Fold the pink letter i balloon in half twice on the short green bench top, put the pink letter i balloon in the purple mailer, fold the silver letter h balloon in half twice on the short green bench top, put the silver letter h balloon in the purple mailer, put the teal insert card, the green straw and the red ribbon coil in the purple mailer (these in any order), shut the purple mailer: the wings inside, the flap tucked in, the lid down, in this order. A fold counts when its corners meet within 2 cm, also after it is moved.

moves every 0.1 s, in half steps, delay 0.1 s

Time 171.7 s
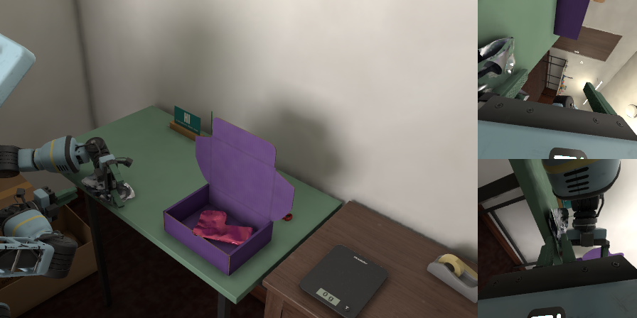C534 R377743546566507575511401499021e395720454 L420729533552524418514403480110e315726568

R497500496554506562508e486528479 L501456512524492519500
R498500499563506574500 L495460522526490523500
R499500502565506574507 L485470533526490525500
R500500500566506577500 L477482544526490525500
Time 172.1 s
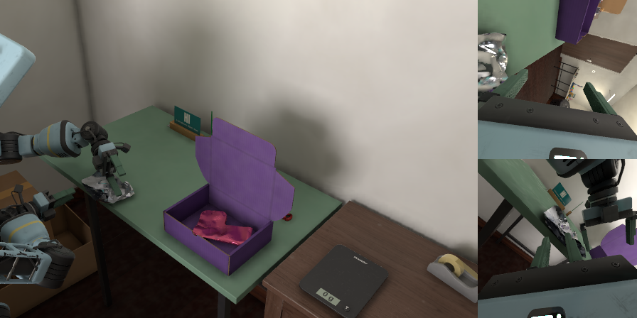C534 R377743546567507574555428458036e391727448 L419721538552547429531412464110e315715577

R500498500566506577507 L470492552526490523500
R498498499567506575500 L466494557526490523500
R498500499567506575507e475526478 L465496558526490525500
R500500500567506575500 L465496558526490525500
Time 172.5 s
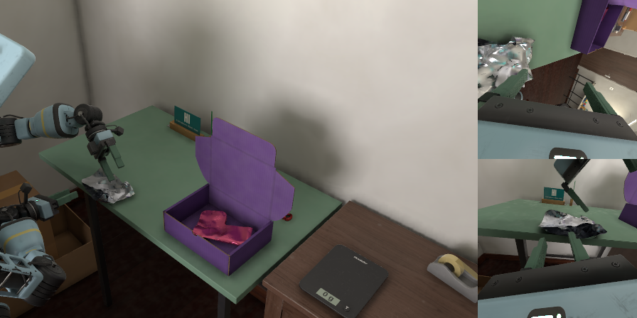C534 R377743546567507574575496434050e385734443 L412720550546569444549428451110e312705585

R502500501567506575506 L465494558528490524500
R500500500567504575500 L465494558528490524500
R497500501566504577507e473518483 L462494559526490525500
R499500502566506577500 L465494558526490525500
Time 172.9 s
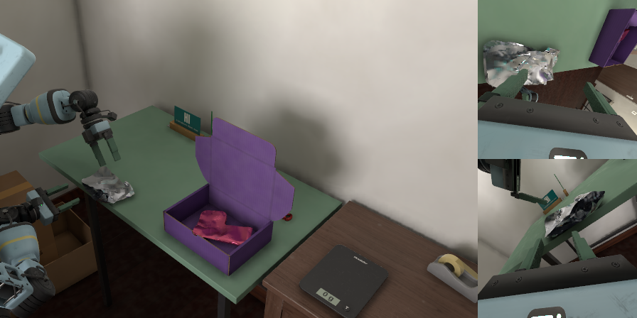C534 R377743546566507575557559444062e379739438 L405719561537584462563446444110e311697589

R500498500567506575507 L466494557525490522500
R498498499567506575500 L472494544520492517500
R500500500562504571500e474510489 L480496530513496514500
R500500500538502544500 L490498515507498508500
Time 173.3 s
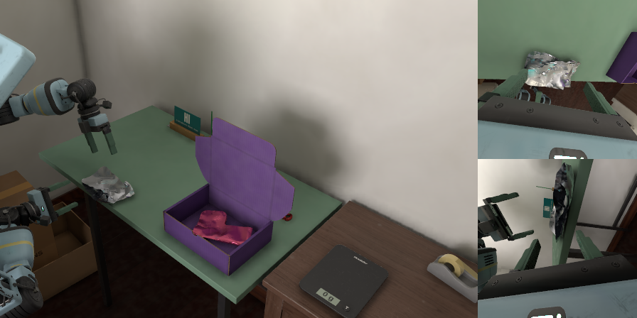C534 R377743546566507574509598484070e372742435 L398717572526594479573466441110e311691591

R500502500512502515500
R500500500
R500498500500500500500
hold
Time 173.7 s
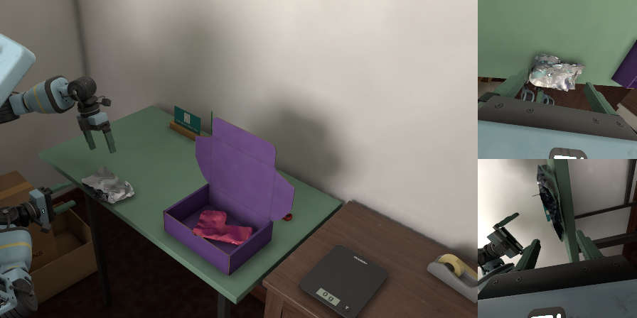C534 R377743546567507574496600495070e371742435 L397717574524595481575469441110e311691591

hold
L502502496496502495500
L504502493490502488500
L503502486483502480500
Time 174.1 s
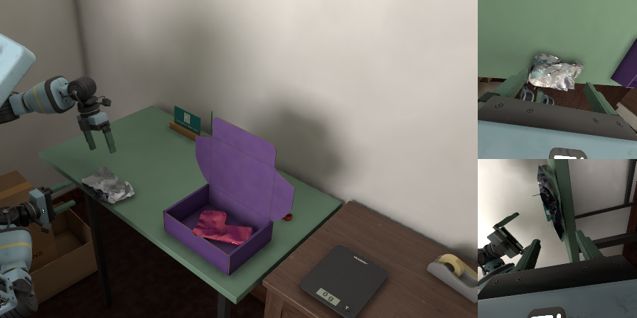C534 R377743546566507574496600495070e371742435 L398717573528593477573464441110e309692591

L505500482479504475500
L505500482477504475500
L504500479475504474500
L504502479475504474500e462530491
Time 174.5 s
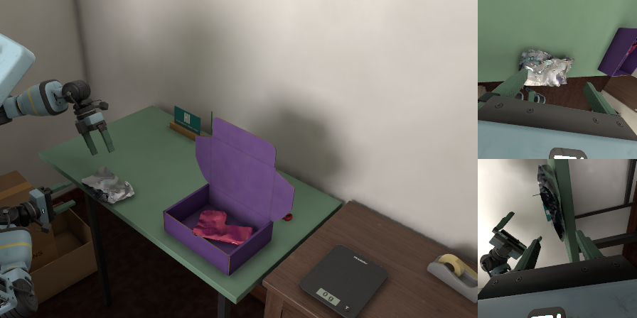C534 R377743546566507574496600495070e371742435 L399717569542583463564444447110e301696590

L504500479475504474500
L503500481475504474500
L505498482476504472500
L505498482476504472500
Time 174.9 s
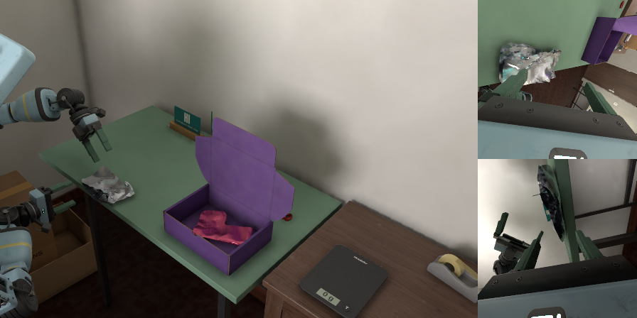C534 R377743546566507574496600495070e371742435 L400717565555565448549424457110e293702588

L502500483475504474500
L501500485475504474500
L503500486475504474500
L502502488475504474500
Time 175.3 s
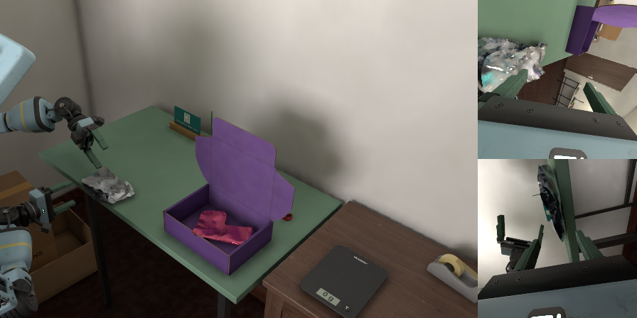C534 R377743546566507574496600495070e371742435 L400717561565538434528408474110e289710583

L499504488477504475500
L498518487483504480500
L498532487490502488500
L497544494
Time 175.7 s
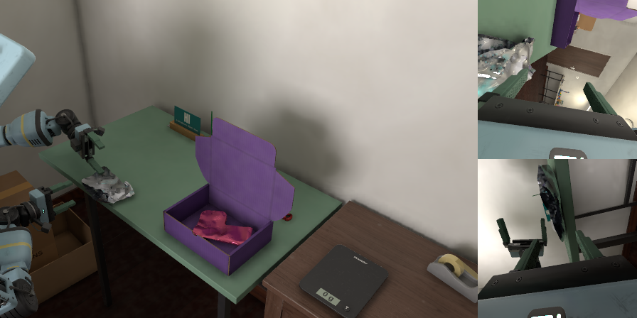C534 R377743546566507574496600495070e371742435 L400721558568519429513402486110e288719577

L495552497
L496546500
L497534501
L500520500
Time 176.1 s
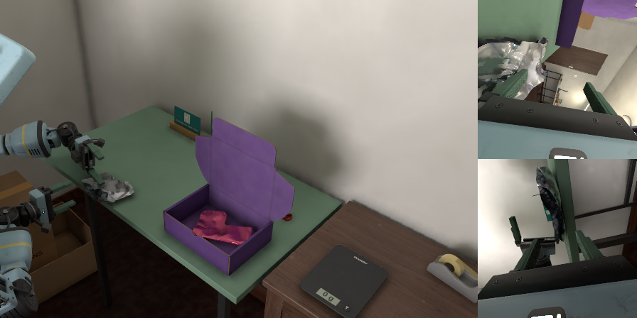C534 R377743546566507574496600495070e371742435 L399730558568519429513402486110e287722574

L501514498
L497506496
L493504492
L489502487
